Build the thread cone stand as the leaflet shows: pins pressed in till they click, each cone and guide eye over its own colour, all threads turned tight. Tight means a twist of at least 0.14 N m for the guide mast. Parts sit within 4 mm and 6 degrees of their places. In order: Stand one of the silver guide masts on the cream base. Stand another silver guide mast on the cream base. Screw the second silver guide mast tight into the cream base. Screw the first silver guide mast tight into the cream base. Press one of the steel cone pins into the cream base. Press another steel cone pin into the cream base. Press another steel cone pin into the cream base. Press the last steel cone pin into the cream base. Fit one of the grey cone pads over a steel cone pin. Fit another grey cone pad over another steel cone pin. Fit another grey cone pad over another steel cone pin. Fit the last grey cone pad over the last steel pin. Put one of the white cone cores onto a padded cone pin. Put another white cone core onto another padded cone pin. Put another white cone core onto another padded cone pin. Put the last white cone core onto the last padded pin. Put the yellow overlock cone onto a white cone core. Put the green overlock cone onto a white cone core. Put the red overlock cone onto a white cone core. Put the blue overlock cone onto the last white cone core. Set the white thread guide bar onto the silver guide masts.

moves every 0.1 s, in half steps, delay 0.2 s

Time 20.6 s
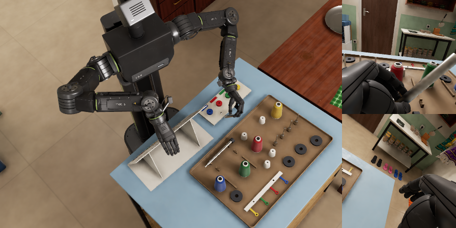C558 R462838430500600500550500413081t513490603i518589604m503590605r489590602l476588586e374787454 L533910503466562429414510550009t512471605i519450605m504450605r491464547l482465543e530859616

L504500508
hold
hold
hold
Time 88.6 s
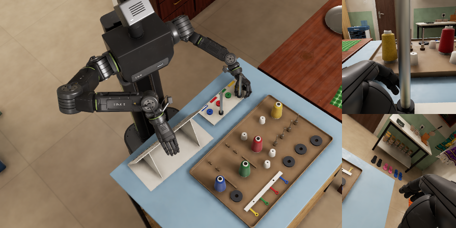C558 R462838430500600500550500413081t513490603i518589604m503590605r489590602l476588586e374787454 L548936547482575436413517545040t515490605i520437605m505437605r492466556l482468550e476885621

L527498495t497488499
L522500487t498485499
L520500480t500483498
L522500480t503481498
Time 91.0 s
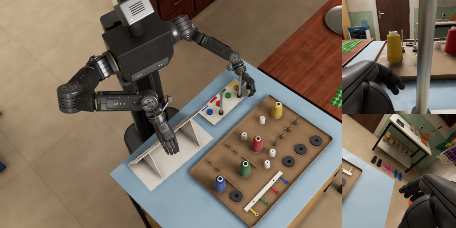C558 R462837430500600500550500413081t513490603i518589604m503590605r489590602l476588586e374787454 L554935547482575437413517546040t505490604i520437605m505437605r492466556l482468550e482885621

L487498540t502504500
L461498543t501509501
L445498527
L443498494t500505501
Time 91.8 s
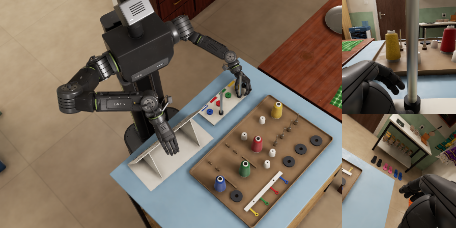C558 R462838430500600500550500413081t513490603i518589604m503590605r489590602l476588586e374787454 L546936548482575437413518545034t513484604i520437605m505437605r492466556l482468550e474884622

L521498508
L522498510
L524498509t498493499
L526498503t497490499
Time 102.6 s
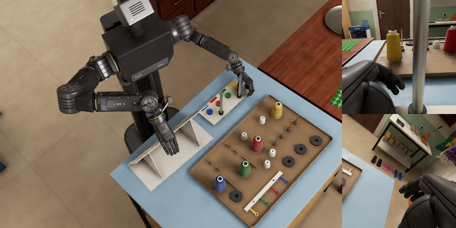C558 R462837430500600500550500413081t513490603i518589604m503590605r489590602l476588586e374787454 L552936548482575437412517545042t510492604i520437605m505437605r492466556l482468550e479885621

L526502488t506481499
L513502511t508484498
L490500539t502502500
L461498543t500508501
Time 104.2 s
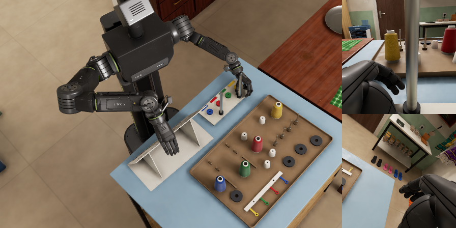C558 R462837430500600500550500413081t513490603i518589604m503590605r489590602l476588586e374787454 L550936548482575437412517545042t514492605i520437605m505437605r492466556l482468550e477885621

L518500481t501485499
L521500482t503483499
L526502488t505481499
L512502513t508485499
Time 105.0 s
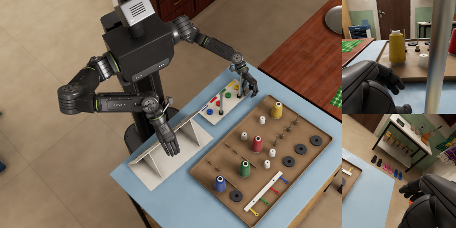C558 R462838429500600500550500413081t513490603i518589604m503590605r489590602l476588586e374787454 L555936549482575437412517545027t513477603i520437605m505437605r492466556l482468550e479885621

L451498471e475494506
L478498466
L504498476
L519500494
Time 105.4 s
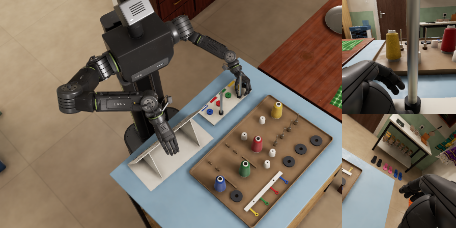C558 R462838430500600500550500413081t513490603i518589604m503590605r489590602l476588586e374787454 L546936549482575437412517545034t512484604i520437605m505437605r492466556l482468550e473884622

L520500509
L521500512t500496500
L524498509t499494500
L526498503t498492499
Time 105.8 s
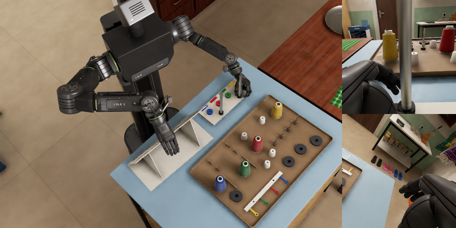C558 R462837430500600500550500413081t513490603i518589604m503590605r489590602l476588586e374787454 L548936548482575437412517545039t514489605i520437605m505437605r492466556l482468550e476885622

L525498494t498489499
L522500487t499486499
L518500481t501485499
L521500482t503484499
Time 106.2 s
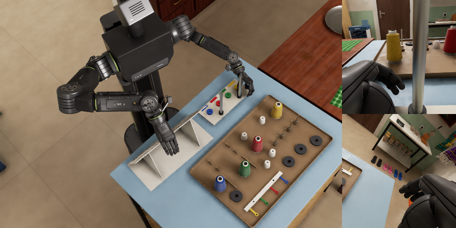C558 R462837430500600500550500413081t513490603i518589604m503590605r489590602l476588586e374787454 L552936548482575437412517545042t510492605i520437605m505437605r492466556l482468550e479885621

L526502488t505481498
L516504510t506477498
L495502530t507473497
L465500538t502497500
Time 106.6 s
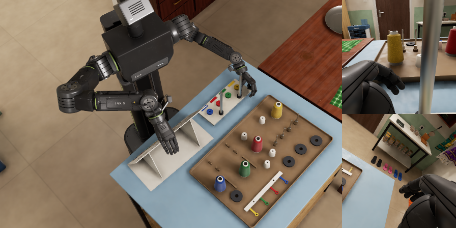C558 R462837430500600500550500413081t513490603i518589604m503590605r489590602l476588586e374787454 L556936547481575437413516546037t510487604i520437605m505437605r492466556l482468550e483886620

L447496529t500508501
L456496516t498511502
L476498506
hold
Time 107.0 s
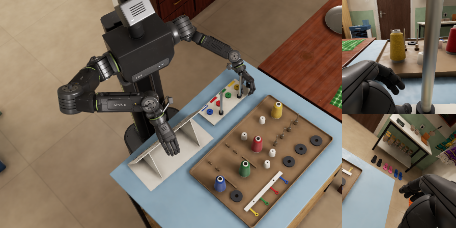C558 R462837430500600500550500413081t513490603i518589604m503590605r489590602l476588586e374787454 L550936552482575437412517545028t514478604i520437605m505437605r492466556l482468550e475884622

hold
hold
L492500497510492502500
L486500491520486503500
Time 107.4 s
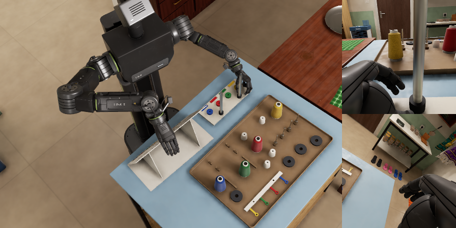C558 R462838430500600500550500413081t513490603i518589604m503590605r489590602l476588586e374787454 L549936552482575437412517545034t513484604i520437605m505437605r492466556l482468550e474884622

L483498483528478504500
L485498482531476503500
L487496483533472503500e453536455
L488498485533472503500e455540447
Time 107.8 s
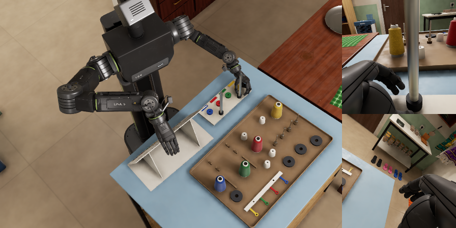C558 R462837430500600500550500413081t513490603i518589604m503590605r489590602l476588586e374787454 L547937550485582445408510539034t512484604i520437605m505437605r492466556l482468550e473883624

L490498488529476502500e470532455
L492498493525480503500e484522469
L495498496e494512483
L498500499508494501500e499506491
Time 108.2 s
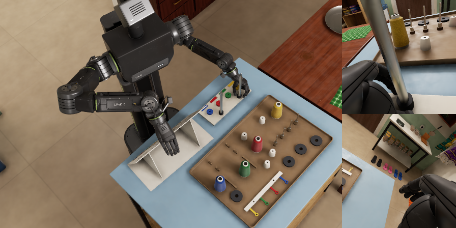C558 R462838430500600500550500413081t513490603i518589604m503590605r489590602l476588586e374787454 L545937548491591459403502525034t512484604i520437605m505437605r492466556l482468550e466889616

hold
hold
hold
Lt500497500i500502500m500502500
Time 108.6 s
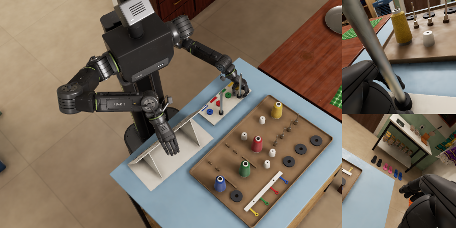C558 R462838430500600500550500413081t513490603i518589604m503590605r489590602l476588586e374787454 L545937548492593463402500522034t512484604i520437605m505437605r492466556l482468550e466889615

Lt500495500i500504500m500504500
Lt500495500
Lt500496500i500504500m500504500
Lt500496500i500504500m500504500
Li500504500m500504500
Lt500501500i500504500m500504500
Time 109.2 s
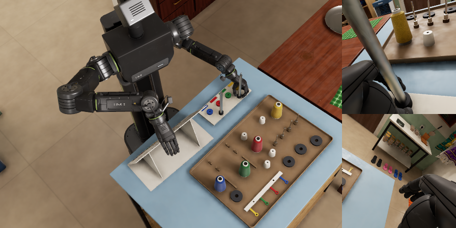C558 R462838430500600500550500413081t513490603i518589604m503590605r489590602l476588586e374787454 L545937548492593463402500522024t513479604i520442605m505442605r492466556l482468550e466889615

Li500504500m500504500
Li500502500m500499500
Lt501489498i500503499m500504499r500500499
L497498501t502479494i499508497m500508496r500500497l501499498
Lt502476492i499510497m499510496
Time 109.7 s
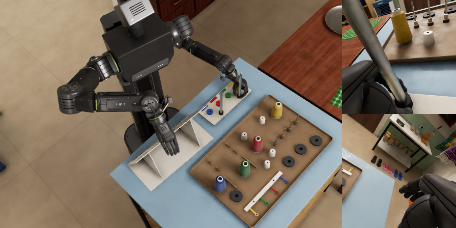C558 R462838430500600500550500413081t513490603i518589604m503590605r489590602l476588586e374787454 L545937548492593463402500522022t512479604i520446605m505445605r492466556l482468550e466889615

Lt502482494i499508497m499508496
L500498500498508499500t502482494i498509497m499509496r500500498l500500498e519490518
L500498500500516500500r500500498e538478535
L500498500500528500500m500509497r500500498l500500498
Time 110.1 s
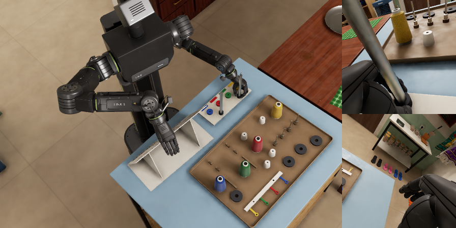C558 R462838430500600500550500413081t513490603i518589604m503590605r489590602l476588586e374787454 L545937548492593463403500523018t512476604i520447605m505446605r492466553l482467547e467889615

L500498500500536500500
L502500501500540500500t502481493r500500498l500499498
L500498500500542500500t501480493i499510497r500500498
L500498500499544502500t500477492i499511497m500510496l500499498
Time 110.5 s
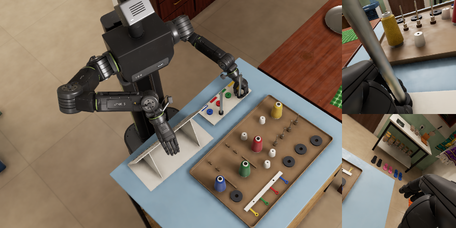C558 R462837430500600500550500413081t513490603i518589604m503590605r489590602l476588586e374787454 L545937548485593466409500541018t514476604i519446605m505447605r492466550l482466545e478882624

L500498500499544502500t499475491i499513496m500510496r500499498
L500498500500544500500t499474490
L498498499500544500500m500510496l500499499
L498498499500544500500t497475490r500499499
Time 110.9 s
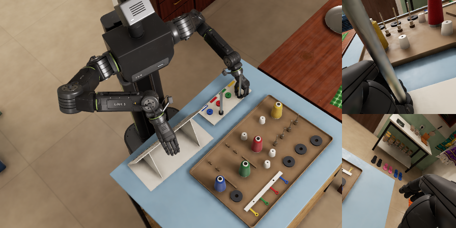C558 R462838430500600500550500413081t513490603i518589604m503590605r489590602l476588586e374787454 L545937548477593470420500560017t516476604i519446605m504447604r492466548l482466543e490874630

L498498499500542500500
L498498499500528500500
Lt495476490r499499499
hold
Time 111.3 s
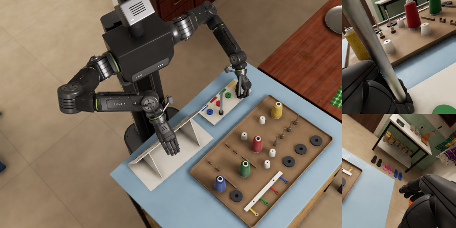C558 R462838430500600500550500413081t513490603i518589604m503590605r489590602l476588586e374787454 L545937548471593477439500579016t517475604i520447605m504447604r492465547l482465543e508863631

Lt493476490
L499498502
Lt496482493i499508497m501508497
Lt498494498i500503499m500503499
Lt500501500i500499500m500499500
Lt500501500i500499500
L499498502500498500500t500501500i500498500m500498500
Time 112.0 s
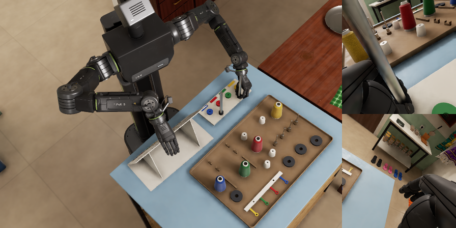C558 R462838430500600500550500413081t513490603i518589604m503590605r489590602l476588586e374787454 L545937547470593477441500580017t517476604i520447605m504446605r491464547l482465543e508862631

L497498501500492500500t500502500i500498500m500498500e499498502
L497498501500484500500t499506500i500494500m500494500r500501501l500500501e490502505
L497498501500474500500t497507500i500494500m501494500l501502502
L497498503500466500500t497504500r500502505l500501502
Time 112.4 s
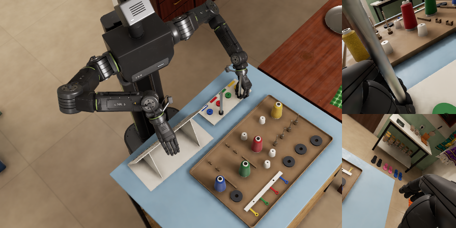C558 R462838430500600500550500413081t513490603i518589604m503590605r489590602l476588586e374787454 L545937548471593476437500578023t517479605i520443605m504443605r491464547l481465543e508862632

L495498502500462500500t497502500l500501504
L497498501500458500500t498500500m501499501l500501503
L497498501500458500500r500499503l500500502
L497498501500458500500r500499503l501501503
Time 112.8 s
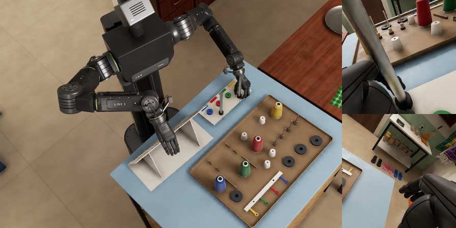C558 R462837430500600500550500413081t513490603i518589604m503590605r489590602l476588586e374787454 L545937548476593471422500563033t513484605i520439605m505438605r491466551l481466547e496870632

L495500502500460500500
L496500501501460498500
L496500501501462498500r500501501l500500501
L496498501500464500500
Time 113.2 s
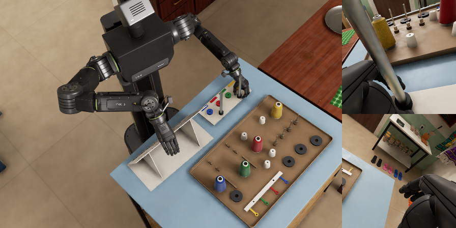C558 R462838430500600500550500413081t513490603i518589604m503590605r489590602l476588586e374787454 L545937548484593466409500542033t513483605i520439605m505438606r491465554l482467549e481880626

L497498501500470500500
L497500501500478500500e467518475
L497500501
hold
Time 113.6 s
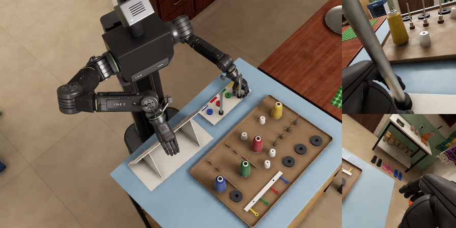C558 R462838430500600500550500413081t513490603i518589604m503590605r489590602l476588586e374787454 L545937548491593463403500524033t513483605i520439605m505438606r491466555l482467550e471886619

hold
hold
Lt500495500i500504500m500506500
hold
Lt500495500i500504500m500506500
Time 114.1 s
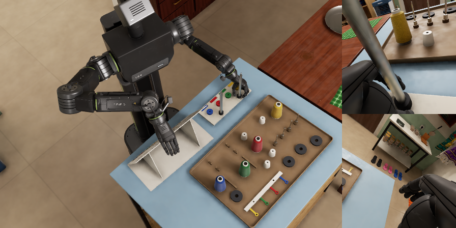C558 R462838430500600500550500413081t513490603i518589604m503590605r489590602l476588586e374787454 L545937548492593463402500522031t513483605i520439605m505439606r491466555l482467550e470886619

Lt500495500i500504500m500506500
Li500504500m500506500
Lt500496500i500504500m500501499
Lt499501500i500504500
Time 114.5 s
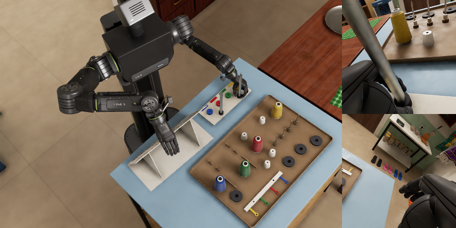C558 R462838430500600500550500413081t513490603i518589604m503590605r489590602l476588586e374787454 L545937548492593463402500522020t513478605i520445605m506445606r491466555l482467550e470886619

hold
Lt500489497i499504499m499508498
Lt501480494i499508497m499512496r500500497l501500498
L499498502500504500500t501482494i499507497
L499498502500510500500t501481494i499508497m500511496
L499498502500520500500r500500498l501500498
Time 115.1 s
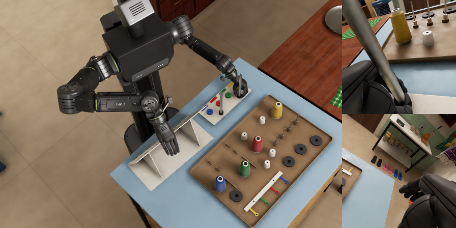C558 R462838430500600500550500413081t513490603i518589604m503590605r489590602l476588586e374787454 L545937547491593463403500522017t513476604i520447605m505446605r491466553l482467548e470886619

L501498503498532499500r500500498
L502498501498540499500t500480493i498508497m500512495r500500498l500500498
L502498501500542500500t500477492i498510497m499513495r500500498l500500498
L500498500500542500500t499474490i498511496m499513494r500500498
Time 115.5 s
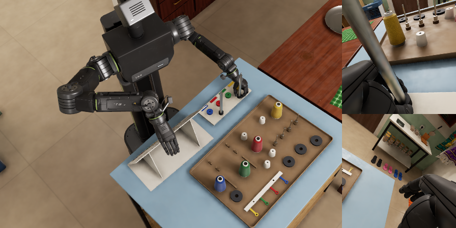C558 R462838430500600500550500413081t513490603i518589604m503590605r489590602l476588586e374787454 L545937548486593465407500538017t515476605i520447605m505446605r491466551l482467546e479881626

L500498500500544500500t497473489r500499498l500499498
L499498502500536500500i499512496r500499498
L499498502t495474489
hold
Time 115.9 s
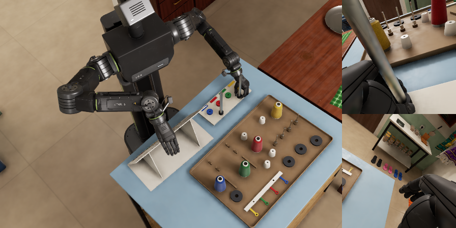C558 R462838430500600500550500413081t513490603i518589604m503590605r489590602l476588586e374787454 L545937547478593469419501559016t518476605i519447605m504448605r492466549l482466544e495870632

Lt492474489m501512495r500499499l500499499
hold
hold
Lt495487496i499505499m500507498
L499498502500502500500t501500500i499500500m499500500r500501500l500501501
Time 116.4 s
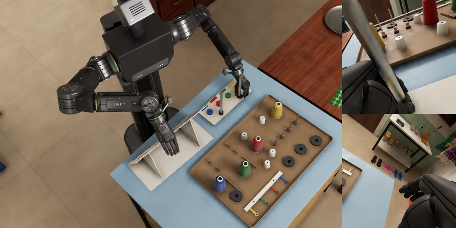C558 R462838430500600500550500413081t513490603i518589604m503590605r489590602l476588586e374787454 L545937547477593470421500562015t518475605i520448605m504447605r492465547l482465543e498868632

Lt500501500i500499500m499499500
L497498501t500502500i500499500m500498500
L497498501t499502500i500498500m500497500
Lt499502500i500498500m500497500
Lt497507499i500493499m501492500r500500502l501500501
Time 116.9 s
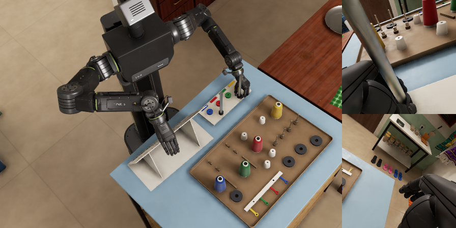C558 R462838430500600500550500413081t513490603i518589604m503590605r489590602l476588586e374787454 L545937548477593470422501563020t519478605i520446605m503446605r492466548l481466544e498868632

Lt496505500i500493500r500500504l501500503
Lt495503499i500495500m502496500
Lt496501500l501502503
Lt498500500r500500502l500502503
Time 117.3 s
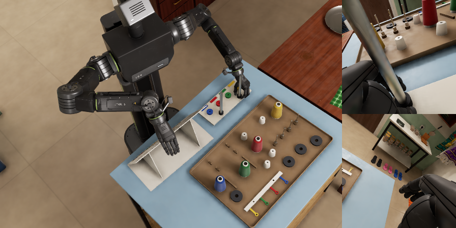C558 R462838430500600500550500413081t513490603i518589604m503590605r489590602l476588586e374787454 L545937548477593471422500563032t516483605i520439605m504438605r492466550l482466546e498868632

Lt499500500l500501502
Lr500500502
Lr500500502l500499501
hold
Lr500500502
Ll500500501
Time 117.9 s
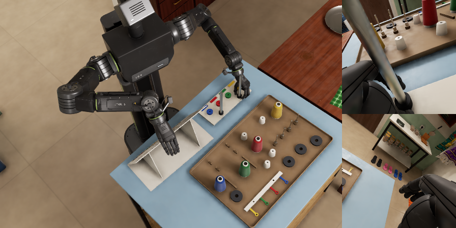C558 R462838430500600500550500413081t513490603i518589604m503590605r489590602l476588586e374787454 L545937547477593470422500563032t513483604i520438605m505439605r492466555l482467550e498868632

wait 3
L497498501
hold
hold
L510482514t500499500i500501500m500501500
L525462526t500493499i499503500m500502500r500500499l501500499e517464517
L542436520503502497500t500498500i500502500r500501500l501500500e509478510
L555416501506504496500t500495500i499502500m500502500e502510494
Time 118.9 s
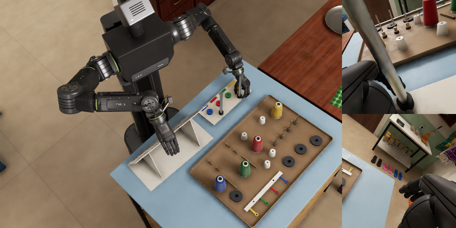C558 R462838430500600500550500413081t513490603i518589604m503590605r489590602l476588586e374787454 L547934549477593470422500562030t513482604i520439605m505439605r492466555l482467550e499865634

L566408477509504493500t501487497i499507499m500507499r500500498l500500498e517528476
L571410458510504491500t500499500i500501500m500501500r500499500l499500500
L580426440510506489500t500491498i500505499m500505499r500499499l500500499
L586444429510506489500t499507502i501497501m500497501r500500501l500500501
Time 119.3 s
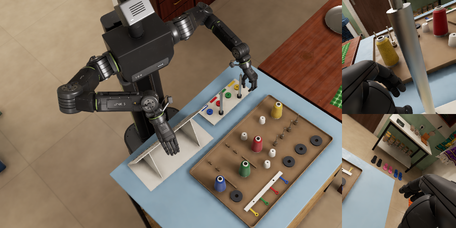C558 R462838430500600500550500413081t513490603i518589604m503590605r489590602l476588586e374787454 L558920547479595475423500564015t514472603i519444605m505444604r492466554l482467549e503867631

L591460420513506488500m500498501
L590470416513504488500i500497501
L590478411511504487500
L590482411512504485500
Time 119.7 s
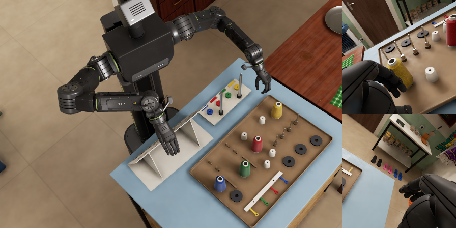C558 R462838430500600500550500413081t513490603i518589604m503590605r489590602l476588586e374787454 L573912534484597483426500567024t513478605i520442606m505442605r492466555l482467550e522865620

L591486414512506485500
L593488415512504485500
L595490415511504487500
L592490412511504487500
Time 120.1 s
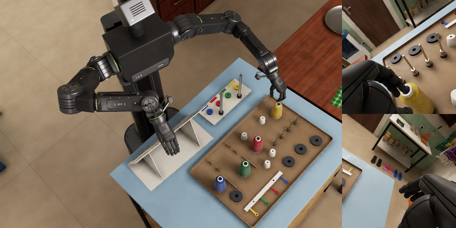C558 R462838430500600500550500413081t513490603i518589604m503590605r489590602l476588586e374787454 L590910519491599491428500570025t512479605i520442606m505442605r492466555l482467550e538860603

L585490412509506488500
L577494417509506488500
L556508435506504489500
L533520457505502491500
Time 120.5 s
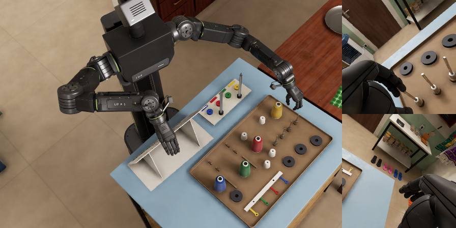C558 R462838430500600500550500413081t513490603i518589604m503590605r489590602l476588586e374787454 L606909505496600497430499571025t513479605i520442606m505442605r492466555l482467550e543864580

L513520477
hold
L499504497
hold
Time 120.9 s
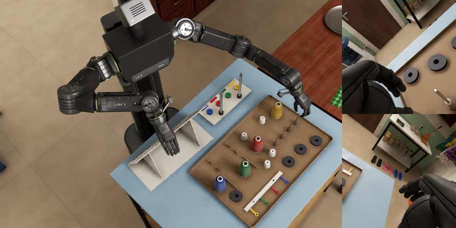C558 R462838430500600500550500413081t513490603i518589604m503590605r489590602l476588586e374787454 L611912499499600500431500572025t513479605i520442606m505442605r492466555l482467550e543864570

hold
L498514512
L497532520
L497560520
